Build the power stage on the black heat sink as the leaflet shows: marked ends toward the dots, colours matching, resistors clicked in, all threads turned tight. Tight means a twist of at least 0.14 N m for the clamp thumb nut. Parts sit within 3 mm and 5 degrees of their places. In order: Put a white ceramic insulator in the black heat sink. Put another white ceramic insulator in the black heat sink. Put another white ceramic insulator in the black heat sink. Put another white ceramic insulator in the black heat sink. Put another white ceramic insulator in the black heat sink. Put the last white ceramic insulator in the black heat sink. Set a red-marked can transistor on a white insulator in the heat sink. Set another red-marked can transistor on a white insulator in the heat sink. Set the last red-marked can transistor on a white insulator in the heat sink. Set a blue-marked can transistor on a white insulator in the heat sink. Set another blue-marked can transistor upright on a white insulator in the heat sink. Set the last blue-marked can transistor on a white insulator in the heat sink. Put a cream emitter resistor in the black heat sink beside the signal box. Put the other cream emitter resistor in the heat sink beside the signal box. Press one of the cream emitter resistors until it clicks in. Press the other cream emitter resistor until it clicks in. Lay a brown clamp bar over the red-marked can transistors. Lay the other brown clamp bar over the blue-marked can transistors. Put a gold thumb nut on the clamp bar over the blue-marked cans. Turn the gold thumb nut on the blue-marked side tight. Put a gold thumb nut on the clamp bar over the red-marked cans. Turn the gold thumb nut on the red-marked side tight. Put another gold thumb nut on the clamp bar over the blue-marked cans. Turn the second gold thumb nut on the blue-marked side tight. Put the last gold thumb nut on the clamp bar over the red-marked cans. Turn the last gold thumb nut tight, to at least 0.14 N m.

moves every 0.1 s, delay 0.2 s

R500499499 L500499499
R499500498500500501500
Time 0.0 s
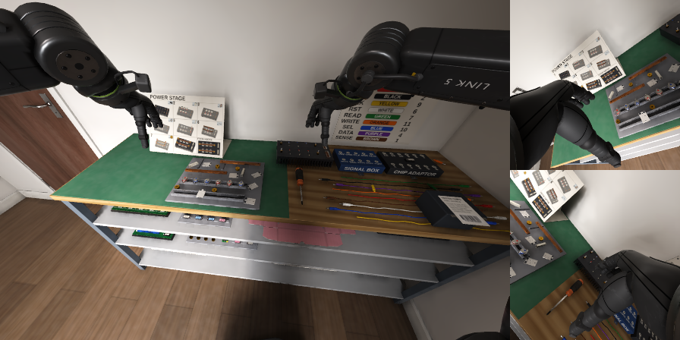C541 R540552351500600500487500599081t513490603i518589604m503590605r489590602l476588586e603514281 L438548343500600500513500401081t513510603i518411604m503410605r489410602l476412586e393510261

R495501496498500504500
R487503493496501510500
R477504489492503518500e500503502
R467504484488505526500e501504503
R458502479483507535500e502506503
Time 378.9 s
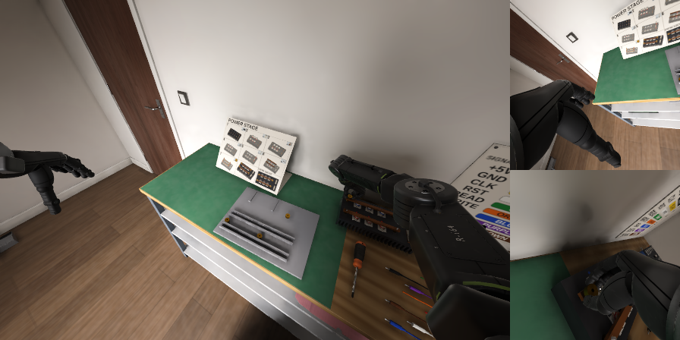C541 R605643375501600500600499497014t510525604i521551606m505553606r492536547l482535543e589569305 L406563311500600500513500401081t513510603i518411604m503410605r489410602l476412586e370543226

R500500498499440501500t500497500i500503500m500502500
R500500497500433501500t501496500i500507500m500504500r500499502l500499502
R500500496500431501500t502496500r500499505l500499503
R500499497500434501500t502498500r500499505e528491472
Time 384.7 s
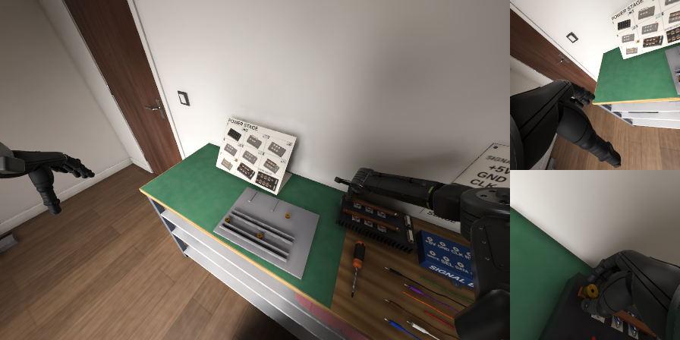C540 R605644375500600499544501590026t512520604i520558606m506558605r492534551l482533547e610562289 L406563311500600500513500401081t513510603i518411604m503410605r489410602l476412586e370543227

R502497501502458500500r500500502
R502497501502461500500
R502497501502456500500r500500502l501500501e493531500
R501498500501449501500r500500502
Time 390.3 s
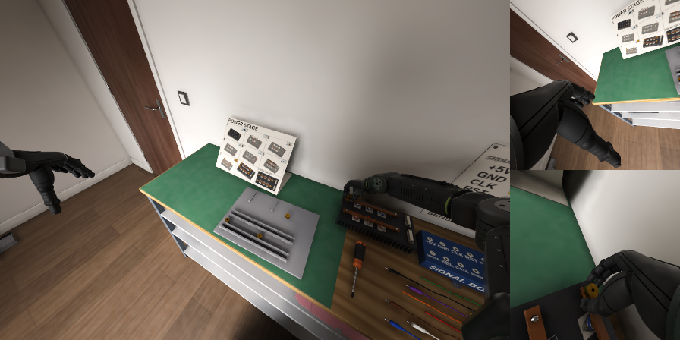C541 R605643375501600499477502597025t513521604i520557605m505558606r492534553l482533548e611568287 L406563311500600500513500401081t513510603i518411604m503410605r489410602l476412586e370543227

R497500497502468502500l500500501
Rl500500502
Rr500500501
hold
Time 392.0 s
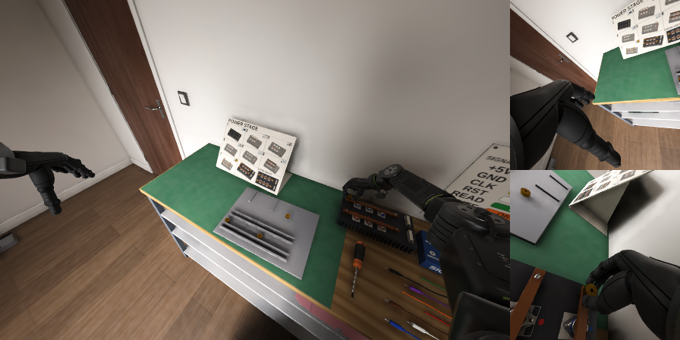C541 R605644375500600500435500576015t513525604i520551606m506552605r492533554l482533549e605575291 L406564311500600500513500401081t513510603i518411604m503410605r489410602l476412586e370543226

R499499498502549501500t501511497i498494498r500500498
R499499499502546501500t500512497i498492498m500495498r500500498l501500498
R498499499502546501500r500500498
R498499500501548501500m500494498r500500498l500501498
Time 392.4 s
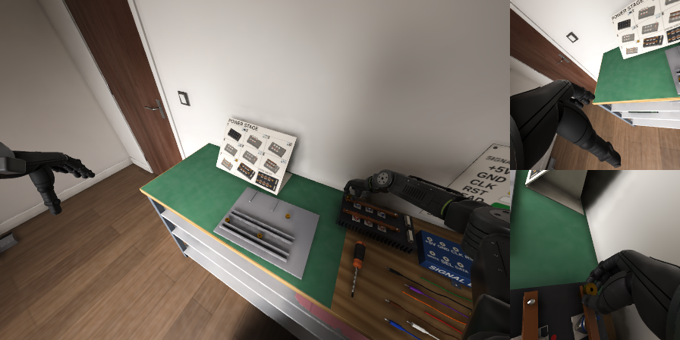C540 R606644375501600499482502598013t513526604i520552605m505551605r492533552l482533547e612567285 L406564311500600500513500401081t513510603i518411604m503410605r489410602l476412586e371543227

R499499500502552500500t502511496i499492497r500500498l500500498
R500498501502558499500r500501498l500500498e484504519
R500498501502563499500
R500498501501566499500
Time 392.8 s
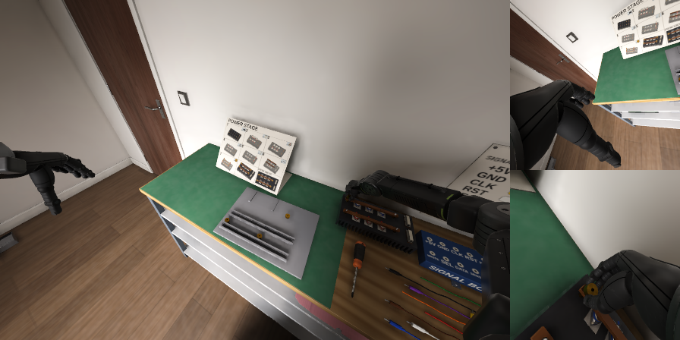C541 R605644375500600499537501593013t511527604i520551605m505552605r492533549l482533544e610567288 L406564311500600500513500401081t513510603i518411604m503410605r489410602l476412586e370543227

R499498500501568499500
R499499499500569499500t504514497i498496499m500495498r500501499l500501500e447510542
R498499499500564499500e440505542
R498498499500544499500t506514496
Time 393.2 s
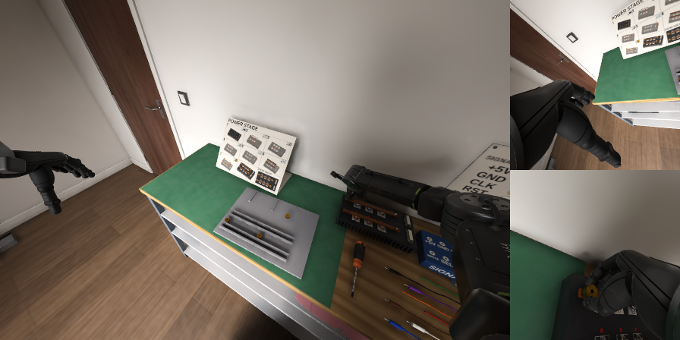C541 R606644375500600500591500542013t510525604i520549605m505550605r492534548l482533544e599570299 L406563311500600500513500401081t513510603i518411604m503410605r489410602l476412586e370543227

R498497499500524500500
R499498499i499494498m500493497r499501499l500501499
hold
hold
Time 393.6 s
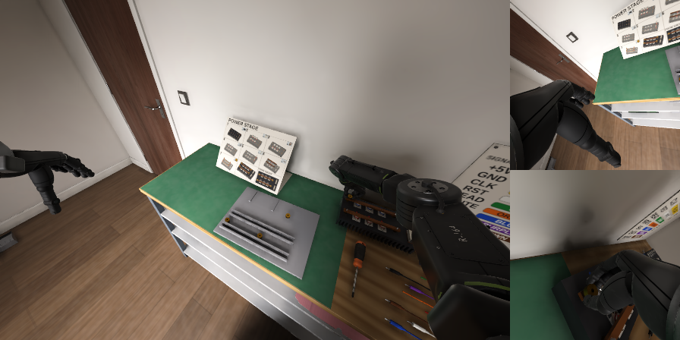C541 R606643375501600500600500495013t511526604i520551605m505552606r492535548l482534543e588570306 L406563311500600500513500401081t513510603i518411604m503410605r489410602l476412586e371543226

Rt504511497
R499499500499499500500t502505499i499497499m500497499
R499499500500495500500t499500500i500501500m500501500e501496501
R499499500500483500500t500499500e513488495
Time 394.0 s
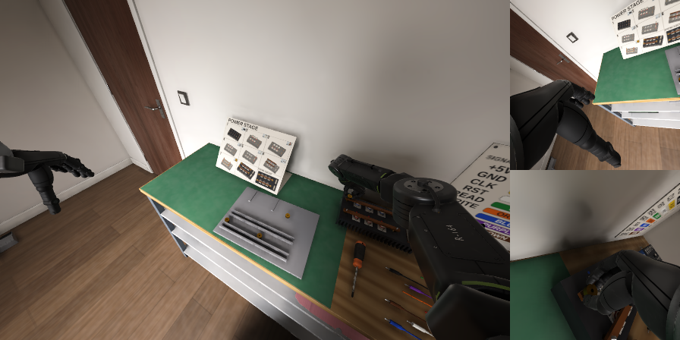C541 R605643375500600500600500494013t512526604i520551605m505552605r491536547l482535543e587570306 L406563311500600500513500401081t513510603i518411604m503410605r489410602l476412586e370543227

R499499499500469501500t500498500i500502500m500501500
R500500498499453501500t501498500i500503500m500501500
R500500497499440501500t500497500i500504500m500502499
R500500497499433501500t500497500i500504500m500504499
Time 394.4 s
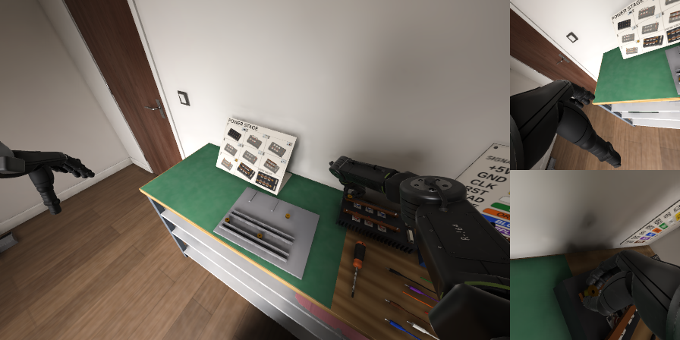C541 R605643376501600500599499517017t511524604i520553605m505554606r491536547l482535543e595566302 L406564311500600500513499401081t513510603i518411604m503410605r489410602l476412586e371543226

R500499497500431501500t500497500m500503500
R500499497500435501500t500499500i500502500m500502500r500500501l500499501
R500499497500440501500t501500500r500499503e519494480
R500499498501445501500l500498504
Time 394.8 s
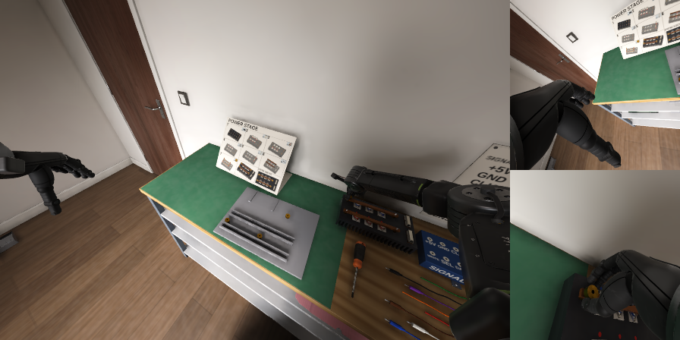C541 R605644375500600499560501580024t511521604i520557605m505558605r491536547l482535543e608563291 L406564311500600500513500401081t513510603i518411604m503410605r489410602l476412586e370544227

R501498500502452500500m501500500r500499505
R502497501502457500500
R502497501502459500500l501500504
R502498500501455501500r500500502e492533501
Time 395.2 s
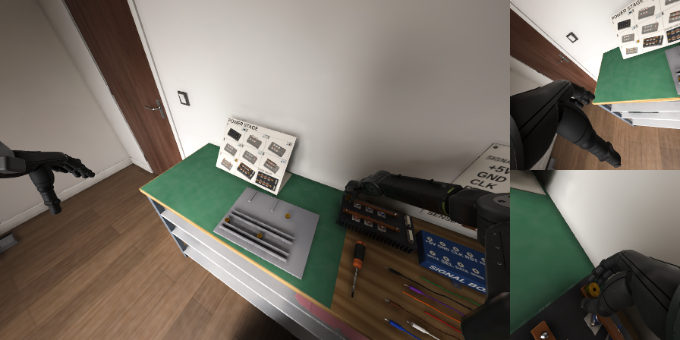C541 R605644375500600498502502600025t512521604i520558605m505558605r491534551l481533546e611563287 L406563311500600500513499401081t513510603i518411604m503410605r489410602l476412586e370543227

R501498500501447501500
R500499498502450502500r500500502
R498500498502466502500
hold
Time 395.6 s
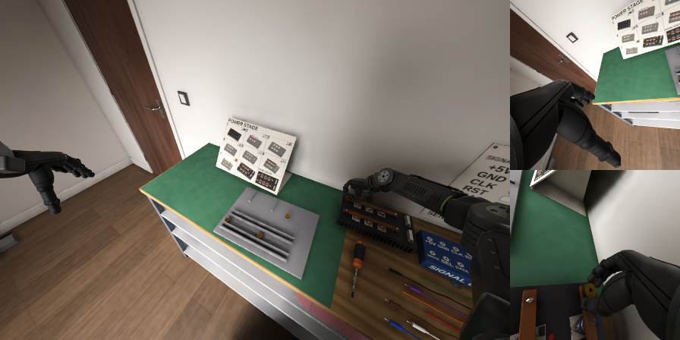C541 R606643375501600498450502587025t512521604i520558605m506558605r491534554l482533549e606573290 L406563311500600500513500401081t513510603i518411604m503410605r489410602l476412586e370543227

R498499498501494500500
hold
hold
hold
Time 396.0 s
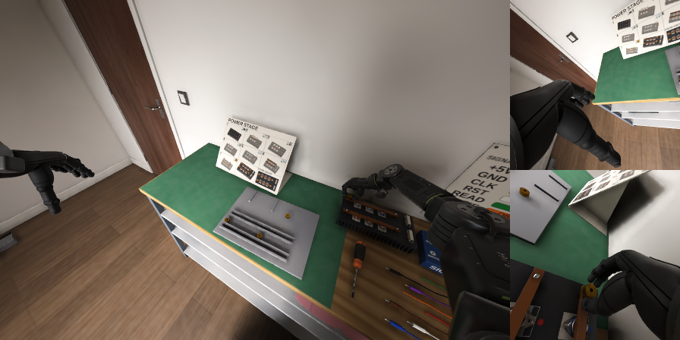C541 R605643375500600500433500574025t512521604i520558605m506558605r491534555l482533550e603575292 L406563311500600500513500401081t513510603i518411604m503410605r489410602l476412586e371543226

Rt501502500i500498500m500498500
Rt501505500i500495500m500495500
Ri500495500m500495500
R500499498t500504500i500495500m500495500
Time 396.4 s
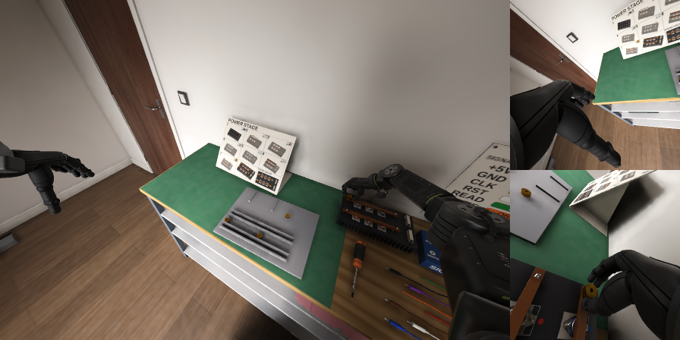C541 R605643375500600500433500574023t512522604i520557605m506557605r491534555l482533550e603575293 L406563311500600500513500401081t513510603i518411604m503410605r489410602l476412586e370543227

Rt500499500i500495500m500495500
Ri500499500m500495500
Rt500504499i500498499m500498499
Rt501510498i499496498m500497498r500500499l500500499
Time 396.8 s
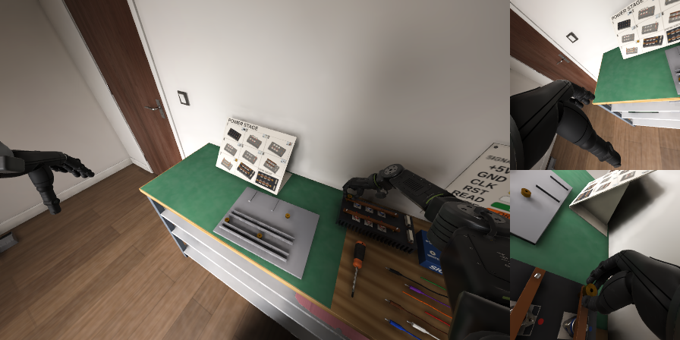C541 R605643375500600500433500574016t513523605i520552606m506552606r491534555l482533550e603575293 L406563311500600500513500401081t513510603i518411604m503410605r489410602l476412586e370543227

Rt501514497i499494498m499495497r500500498l500500498
Rt501510498m499496498l501500498
R500499499500502500500m500495498r500500498l501500498
R500499500500518500500m500495498r500500498l501500498
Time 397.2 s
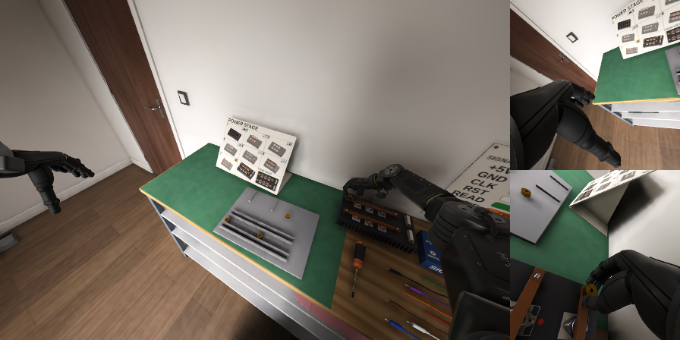C541 R605643375500600500433500574014t513525604i520552605m505551605r491534554l482533549e603575293 L406563311500600500513500401081t513510603i518411604m503410605r489410602l476412586e370543226

R501499499499538499500t501510497i499494498r500500498
R500499498500549500500r500500498l500500498
R499499498502549500500t501511497i499493498r500500498l500500498
R498499498502546501500t501512496i498491497m500495498r500500498
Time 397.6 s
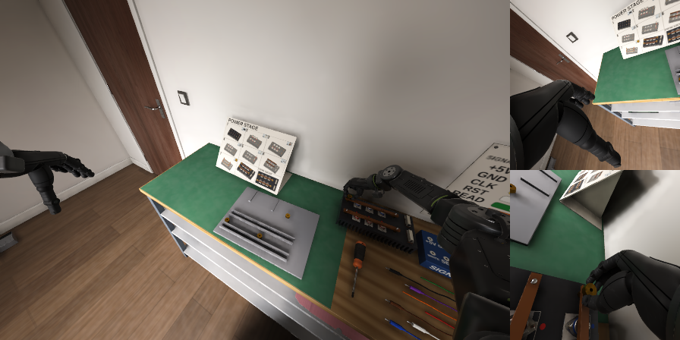C541 R606643375502600498454502589013t512526604i520552605m505550605r492534551l483533546e610571287 L406563311500600500513499401081t513510603i518411604m503410605r489410602l476412586e371543226

R497499499502545501500r500501498l500501498
R498499499501548501500t503512496r500501498
R498498500502551500500
R499498500502557500500r500501499l500501499
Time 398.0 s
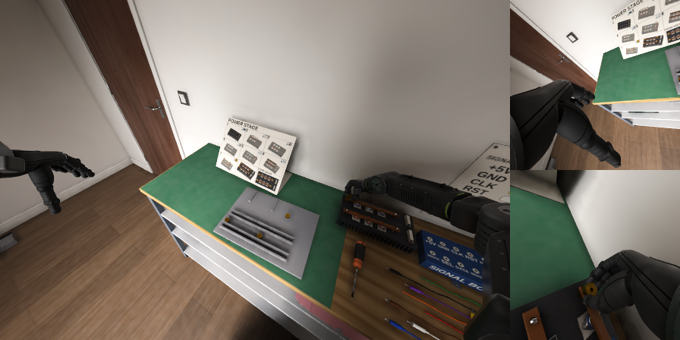C541 R605643375500600499506501600013t510526604i520552605m505551605r492535549l482534544e612565286 L406563311500600500513499401081t513510603i518411604m503410605r489410602l476412586e370543227

R499498501502563499500e476507526
R499498501501567499500
R499498501501568499500
R498498500500569499500t505513496i499493498r500501499
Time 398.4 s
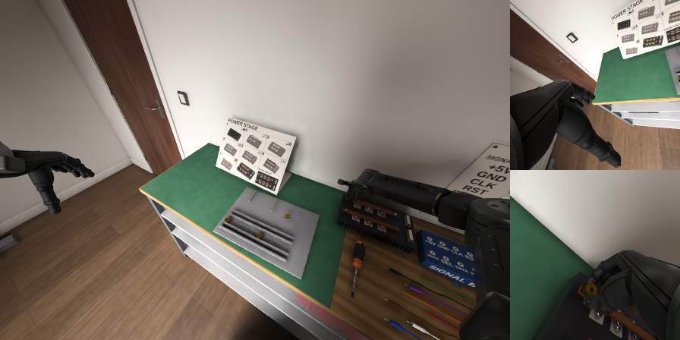C540 R605644375499600500566501575013t511526604i520551605m505550605r492536548l482535543e606567292 L406563311500600500513500401081t513510603i518411604m503410605r489410602l476412586e370543227

R498499499499565499500e440510541
R497498499499547499500t507515496i499495498m500496498
hold
R498498500500510500500
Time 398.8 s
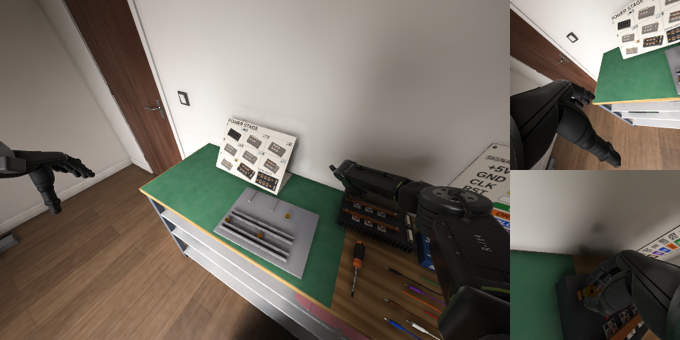C540 R606644375500600500600500508013t510525604i520550605m505550605r492536547l482535543e590571304 L406563311500600500513500401081t513510603i518411604m503410605r489410602l476412586e371543227

hold
hold
Rt508513497i499492498m499494498
Rt504507499i500496499m500497499
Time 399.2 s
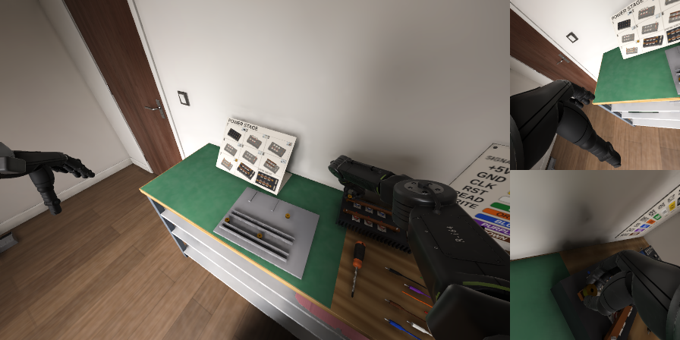C540 R605644375501600500600499494013t510526604i519551605m505551605r492536547l482535543e587571306 L406563311500600500513500401081t513510603i518411604m503410605r489410602l476412586e370543227

R499498500500499501500t499500500i500500499m501500500
R499498501500491501500t500499500i500501500m501501500e507491498
R499499500500477500500t500498500i500502500m500502500
R499500499499461500500t501498499i500502500m500501499
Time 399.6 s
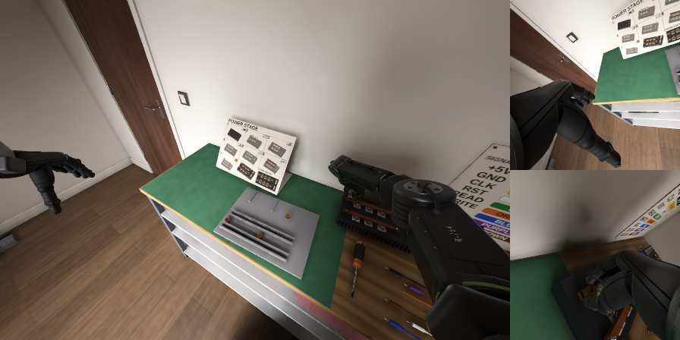C540 R605644375501600500600499495015t509525604i520552605m506552606r492536547l482535543e588570306 L406564311500600500513500401081t513510603i518411604m503410605r489410602l476412586e371543227

R500500497499446501500t501498499i500503500m500501499
R500500497499436501500t500497500i500503500m500502499
R500499497500431501500t500498500m500503500e542488463
R500499497500432500500i500502500r500499501l500500501
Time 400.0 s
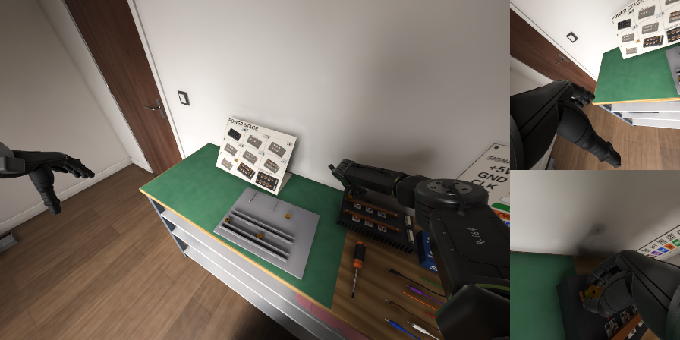C541 R605644375500600500591500541020t510522604i520555605m506555605r492537547l482535543e602565297 L406564311500600499513499401081t513510603i518411604m503410605r489410602l476412586e371543226

R500499497500436500500t501500500r500500502l500498502
R500499497500441501500t502500500r500498504l500498504
R501498499501448501500r500499503l500499503
R502497501502454501500r500498505
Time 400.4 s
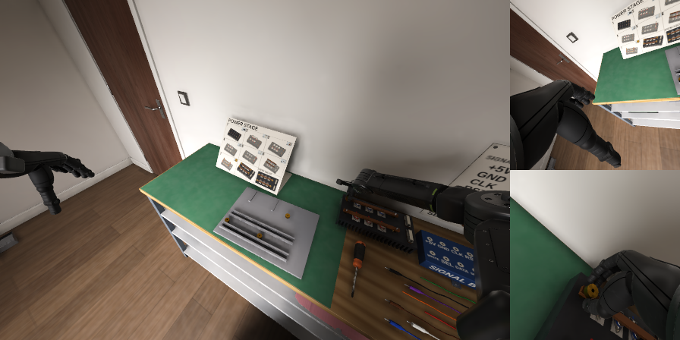C541 R605644375500600498536501593024t510521604i520557605m506557605r492536548l482534544e611563288 L406563311500600500513500401081t513510603i518411604m503410605r489410602l476412586e370543227

R503497502502459500500l501500501
R502497501502458500500t501500501r500499504l501500501e495527500
R501498500501451500500r500500502l500500501
R501499499501447501500l500500501
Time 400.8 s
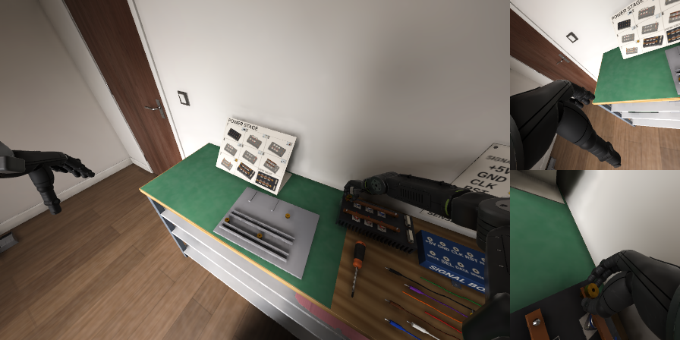C541 R605644375501600499483502599024t512521604i520557605m506557605r492534554l482533547e611567287 L406563311500600500513500401081t513510603i518411604m503410605r489410602l476412586e370543227

R499500498502459502500l500500501
R497500498502476502500l500500501
Rl500500501
Rl500500501
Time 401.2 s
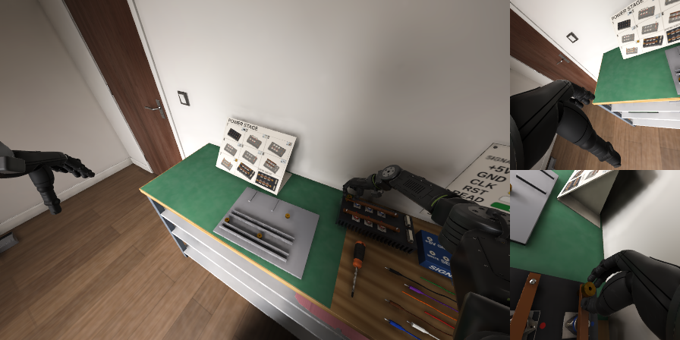C541 R606644375500600500436500577024t512521605i520557605m506557605r492534555l482533548e603575292 L406563311500600500513500401081t513510603i518411604m503410605r489410602l476412586e370543226

Rl500500501
hold
Rt500506500i500495500m500495500
hold
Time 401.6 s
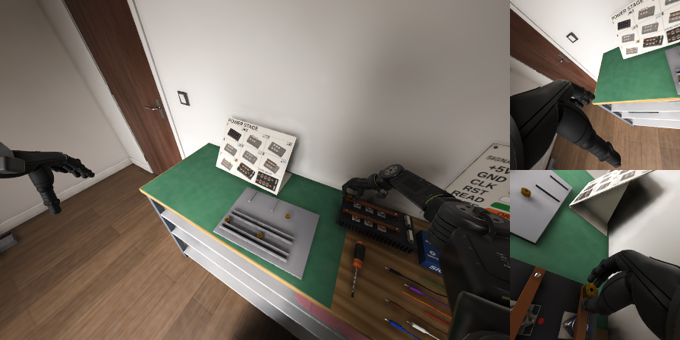C541 R606643375500600500433500574024t512521605i520557605m506557605r492534555l482533549e603575293 L406563311500600500513500401081t513510603i518411604m503410605r489410602l476412586e370543227

Rt500506500i500495500m500495500l501500501
Rt500501499i500495500m500495500
Ri500499500m500495500
Rt500504499m500499500
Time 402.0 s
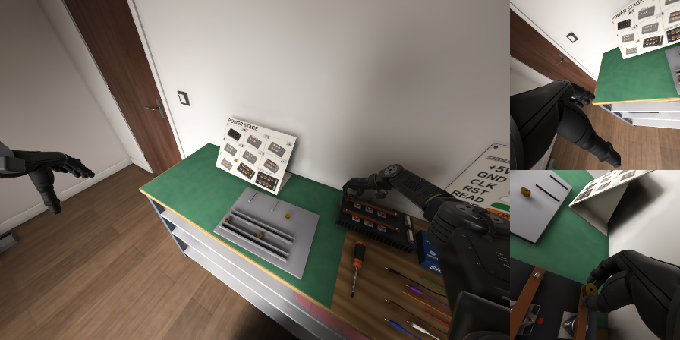C541 R606643375500600500433500574016t512524605i520553606m506552605r492534555l482533550e603575293 L406563311500600500513500401081t513510603i518411604m503410605r489410602l476412586e370543227

R500499498t501511498i499497499m499498499l500500499
Rt502516496i499495498m499497497r500500497l500500498
R500499498500511500500t501513497
R500499499500530499500m500496498l501500498
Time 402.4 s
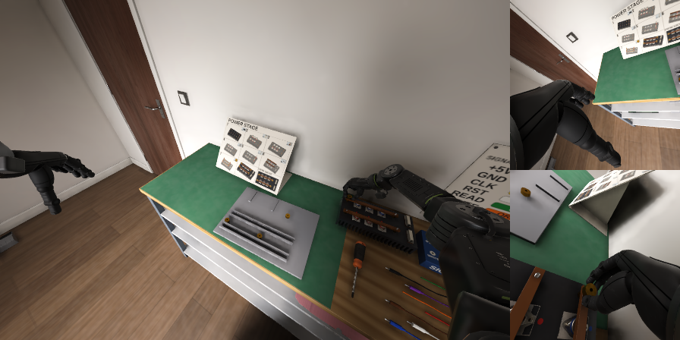C541 R606644375500600500433500574014t512526605i520553606m505551605r492534555l482533549e603575293 L406563311500600500513500401081t513510603i518411604m503410605r489410602l476412586e370543226

R500499499500545499500r500500498l501500498
R499498499501549500500t502512497i499494499r500500498
R498499499502547502500t502513496i499493498m500495498r500500498l500500498
R498499499502546502500t502514496i499492498m500494498r500500498l500500498
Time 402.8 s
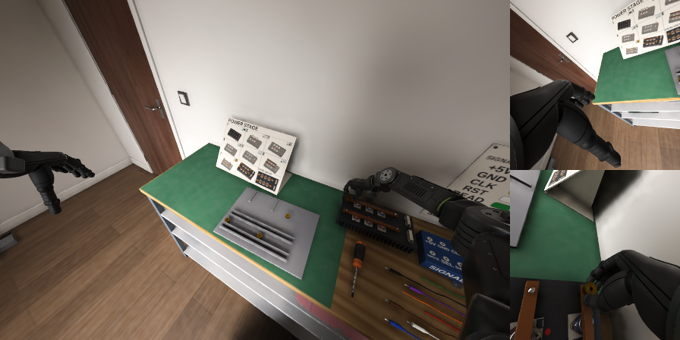C540 R606644375502600499468502595013t512527605i520553605m505551605r492534551l483533547e611570286 L406563311500600500513500401081t513510603i518411604m503410605r489410602l476412586e371543227

R498499499501547502500r500500498
R498499500501550501500r500500498l500500498
R498498500502555500500r499501498
R499498501502561499500
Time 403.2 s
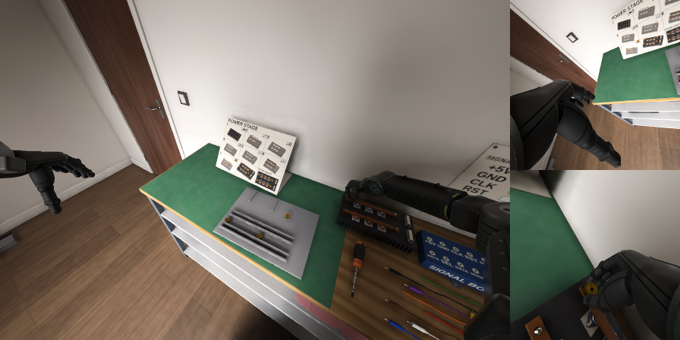C541 R605644375499600498522502598013t511527605i520552605m505552605r492534549l483533545e612565286 L406563311500600499513499401081t513510603i518411604m503410605r489410602l476412586e370543227

R499498501501566498500t505514496m500493497l500501499
R499498501500568498500e461511537
R499498501500569499500
R499499500500569499500t506516495r500501499l500501499e441507544
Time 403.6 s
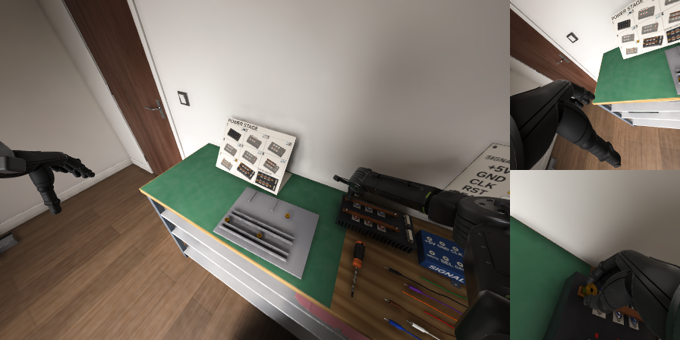C540 R605644375499600500581501559013t510526605i520551605m506551605r491534548l482534543e604569294 L406563311500600500513500401081t513510603i518411604m503410605r489410602l476412586e370543227

R498498500500555499500
R498497500500534499500
Rt508516495r500501500
hold
